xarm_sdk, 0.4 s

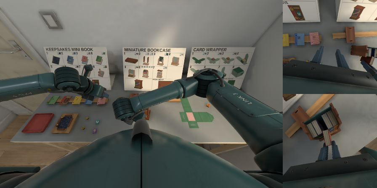R 339 23 80, 33 -17 -93, -47 -88 -1, 13. L 424 205 158, 43 -13 -89, -29 -96 0, 40. Base. Head 0 50. Camera 107 0 541, 65 0 -76, 0 -100 0
right.set_servo_cartesian([339.2, 23.0, 80.1, -179.7, -22.2, -28.4])
right.set_gripper_position(103)
left.set_servo_cartesian([424.3, 204.6, 158.4, -179.8, -26.7, -16.7])
left.set_gripper_position(309)
base.move(0.0, 0.0, 0.0)
head.move(0.0, 49.7)

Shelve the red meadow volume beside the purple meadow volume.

right.set_servo_cartesian([338.6, 18.4, 80.9, -179.7, -22.2, -21.4])
right.set_gripper_position(68)
left.set_servo_cartesian([424.3, 204.7, 158.4, -179.8, -26.7, -16.7])
base.move(0.0, -0.2, 0.0)
